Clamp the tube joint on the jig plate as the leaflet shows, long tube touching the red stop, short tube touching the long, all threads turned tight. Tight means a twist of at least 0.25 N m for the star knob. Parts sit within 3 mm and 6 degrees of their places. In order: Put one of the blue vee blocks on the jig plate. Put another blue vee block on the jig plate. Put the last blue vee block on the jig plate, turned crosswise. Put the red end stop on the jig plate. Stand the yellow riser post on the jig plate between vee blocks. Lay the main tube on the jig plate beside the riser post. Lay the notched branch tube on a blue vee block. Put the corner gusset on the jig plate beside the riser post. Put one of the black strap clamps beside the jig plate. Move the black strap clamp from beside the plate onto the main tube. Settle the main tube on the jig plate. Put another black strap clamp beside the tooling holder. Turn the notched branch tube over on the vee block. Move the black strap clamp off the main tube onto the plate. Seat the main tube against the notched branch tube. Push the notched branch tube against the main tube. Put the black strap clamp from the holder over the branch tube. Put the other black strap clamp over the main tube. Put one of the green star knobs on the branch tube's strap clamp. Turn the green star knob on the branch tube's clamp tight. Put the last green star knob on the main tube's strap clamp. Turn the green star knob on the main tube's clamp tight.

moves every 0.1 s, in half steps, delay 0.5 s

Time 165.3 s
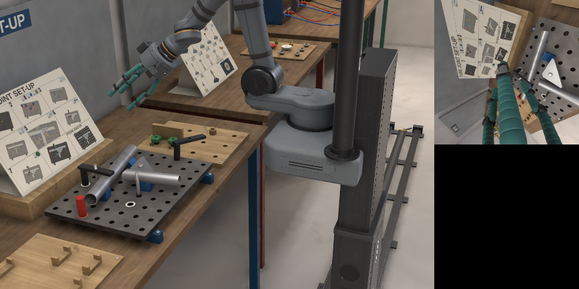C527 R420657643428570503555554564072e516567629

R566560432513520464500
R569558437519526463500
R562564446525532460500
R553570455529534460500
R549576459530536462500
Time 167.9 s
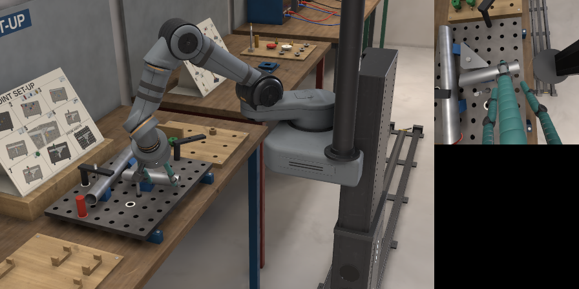C527 R454706608507582556594476523072e474594581

hold
hold
hold
R502500499500500500474
hold
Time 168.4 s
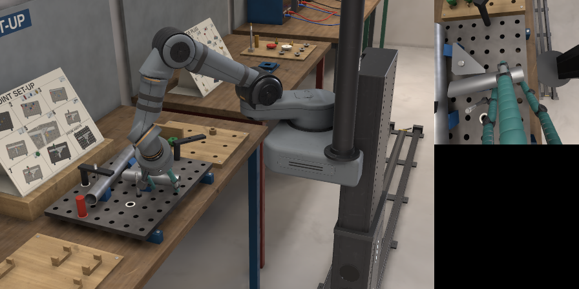C527 R454714613508582557594475524072e470599583

R500500500
hold
hold
hold
hold
hold
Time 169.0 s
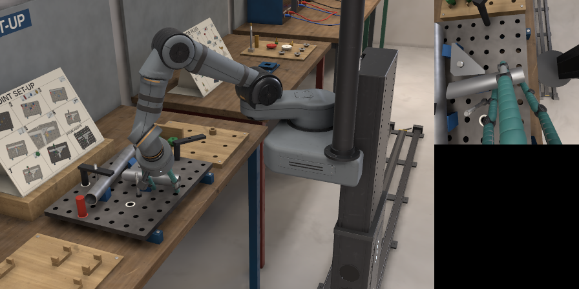C527 R454714614507582557594475524064e470599583

hold
R500500500499500498500
R500498500499502494500
R499498498498504492500
R498500496499510494500
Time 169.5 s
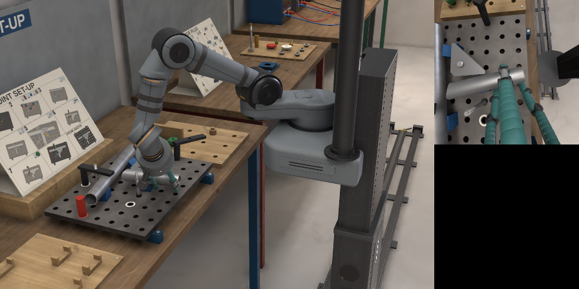C527 R454714614508582557594475524057e470599583

R496502493499514498500
R495502491500516500500
R495502491500516500500
R495502491499516498500
R495502491497514499500
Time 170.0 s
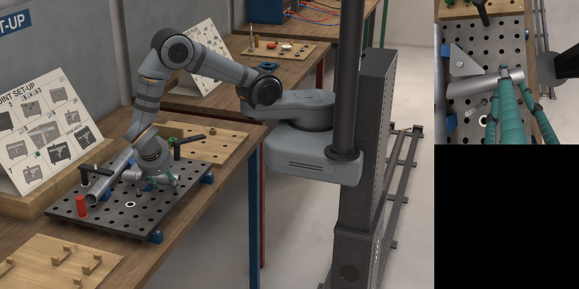C527 R454714613512582556593472522057e469600584

R496502493498510501500
R498502496498506501500
R499502498500504500500
hold
hold
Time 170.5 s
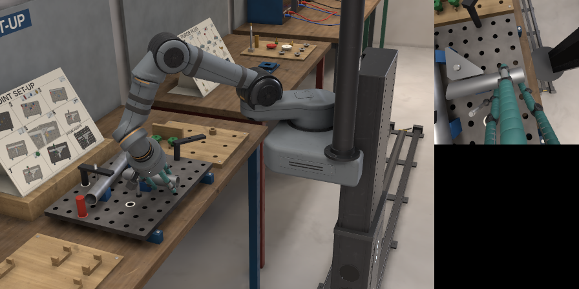C527 R453714611521582553595471507057e466603584

hold
R500492500497500499500
R500484500492500502500
R498478501484500508500
R498478501477500512500
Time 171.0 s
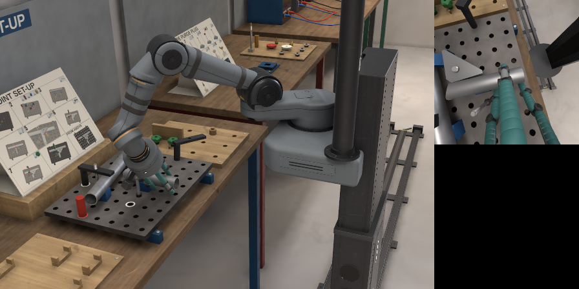C527 R453714610523582552596471503057e466604584

R500480500471502513500
R498486501467502515500
R498490501465500516500
R500492500466500513500
R499494498466502513500
R497496499465502516500
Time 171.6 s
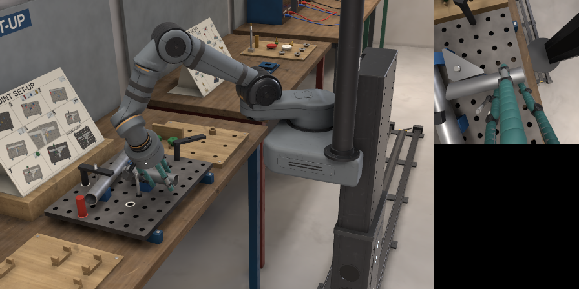C527 R453710610518590540597477507056e471593593

R498496501464502517500
R499496503464500514500
R496496505465500516500
R496496505465502516500e530510588
R497496504467502515500
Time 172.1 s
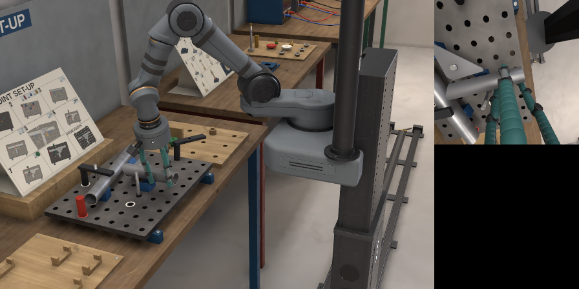C527 R452708610506599509599493511056e479583610

R501494502471500513500
R497494499480500510500
R496496497488500506500
R496498497
hold
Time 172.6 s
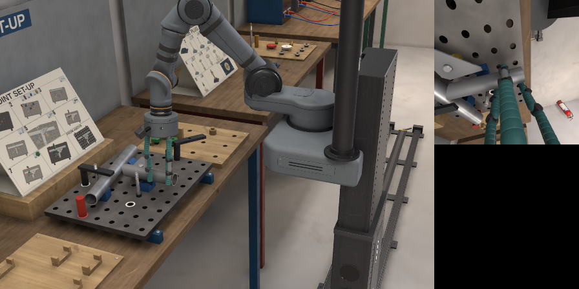C527 R451708611493597479599510510056e485584631

hold
hold
hold
hold
hold
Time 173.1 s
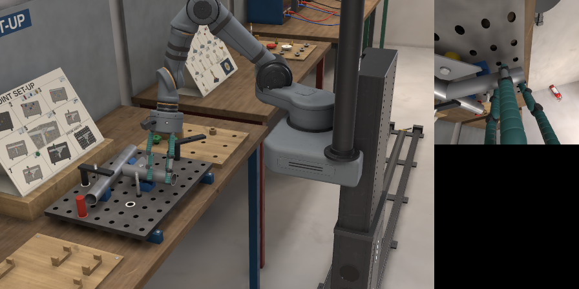C527 R451707611487593466598517509056e488586637

hold
R501500502
hold
R500498500
hold
R502498499499500503500
R501498502497500504500
R500498504492500506500
R500498504486500507500
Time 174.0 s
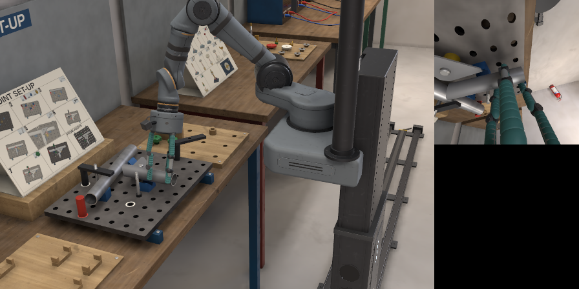C527 R451708611487593466598517508056e488586638

R501500506480500510500
R501500506480500510500
R501500506482500509500
R497502504488500508500
R498508501
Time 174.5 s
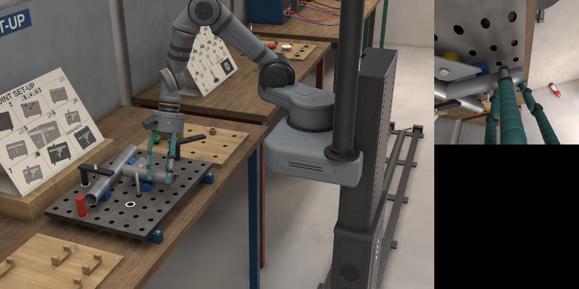C527 R451708611484590460598520507056e490588641

R500510500
R500510500500500500514
R501506502
R501502502
hold
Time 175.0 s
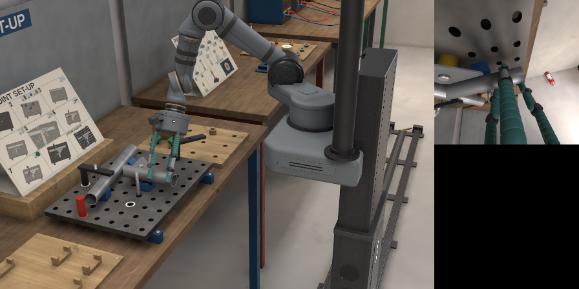C527 R451709612479583449596528505056e491593649

hold
hold
hold
hold
R503488505
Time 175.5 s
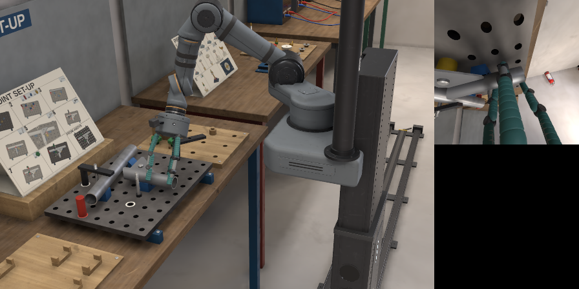C527 R451711612479583449596528505071e490595649

R505472513
R502450521504502503500
R493436526507500505486
R470438520515500512500
R443452511523502518478
R424464505529502521500
R413472506534504523500
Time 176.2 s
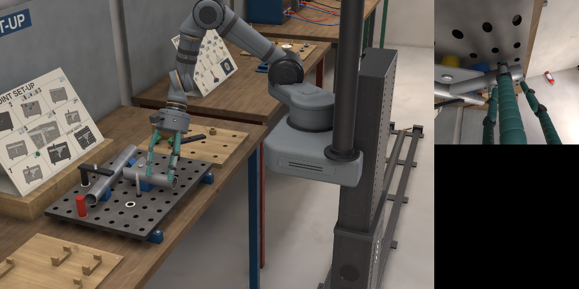C527 R452705615477584450596528504071e494590650

R404476509537508524500
R393476510541512524500
R387480509543516523500
R385484508543520523500
R389492508545522522500
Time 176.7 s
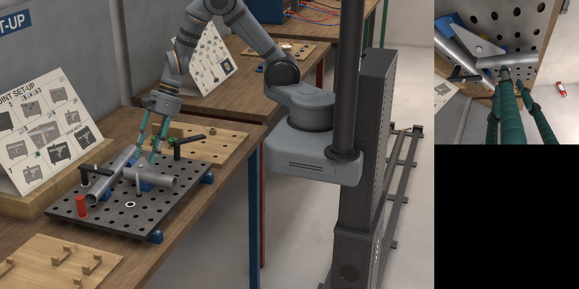C527 R437693618463588469590542511048e500580642

R400504511544522520500
R424524510534520514500
R448538509522514509500
R471538508
R488528506505502502500
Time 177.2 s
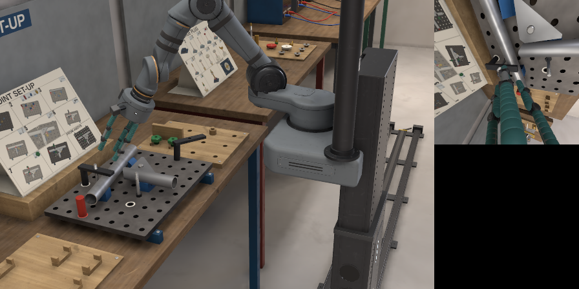C527 R408688621444583508583554516048e486581622

R497514504
hold
R500502500
hold
hold
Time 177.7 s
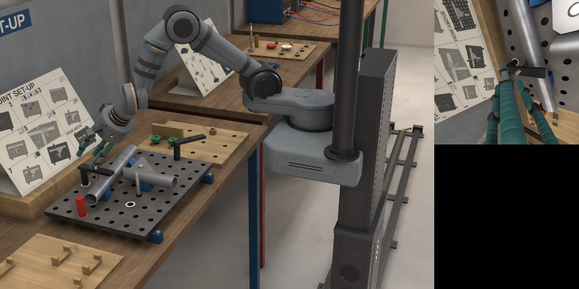C527 R395696623441576528581556518048e473592611

hold
R496514500
R490528503
R487542505
R485546506498500501500
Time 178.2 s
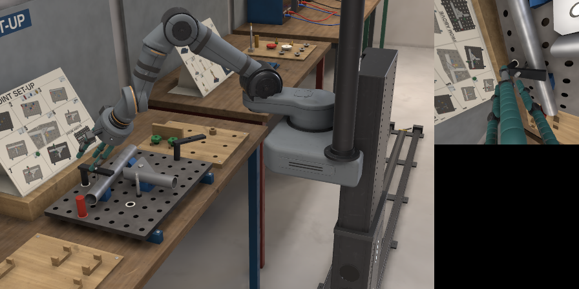C527 R395697623441576528581556518048e473593611

R488542506
R488534506
R491524505
R495518503
hold
hold
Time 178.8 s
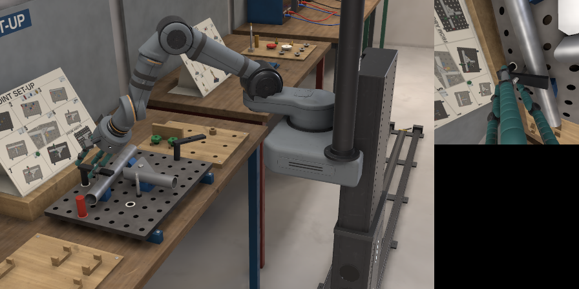C527 R392706624441576528581556518048e467601611

hold
R500500500500500500477
hold
hold
hold
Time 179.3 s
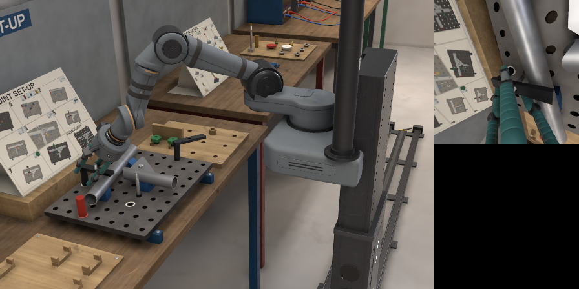C527 R391711625441576528581557518048e466605612

hold
hold
R500500500
R500494500
R500488500
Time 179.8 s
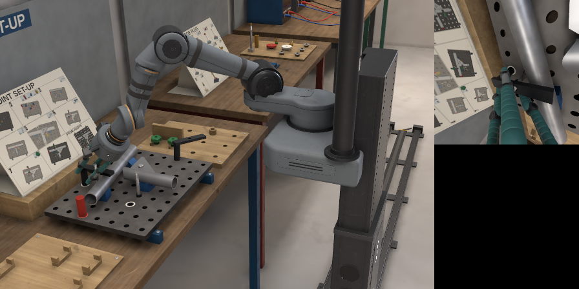C527 R391711625441576528580557518036e466605612

R500480500
R500476500
R502478499
R502478499
R500478500
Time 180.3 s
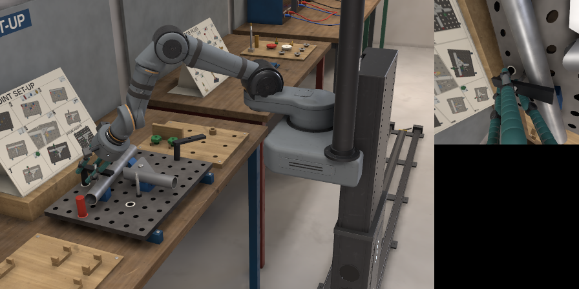C527 R391711625441576527581556518035e466604612

R500478500
R502480499
R502484499
hold
hold
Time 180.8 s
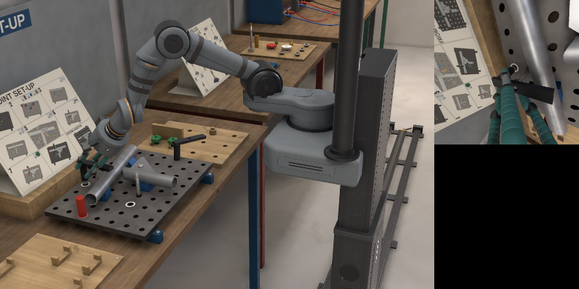C527 R391706625441576527581556518035e468600612

hold
hold
R502480499
R504458495
R515434477
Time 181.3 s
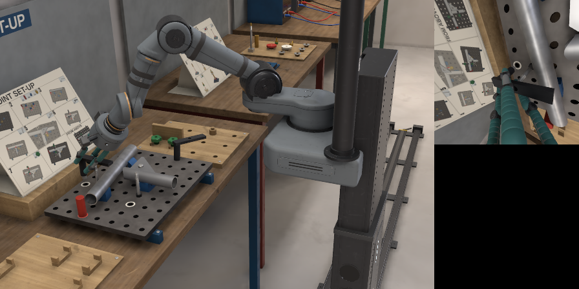C527 R391702625441576527581557518035e469598612

R528424454
R537430432
R544448419502500499500
R550472409
R553488403499498498500
R554500400
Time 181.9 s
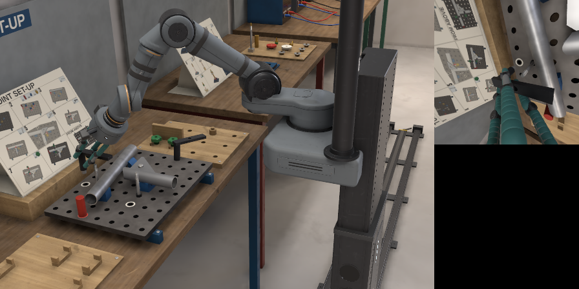C527 R392692622441576527580557518034e475589608

R555506402e524498442
R555516402500498500500e519506436
R552528408499498498500e513512435
R544552419e498530436
R534570435e487542435
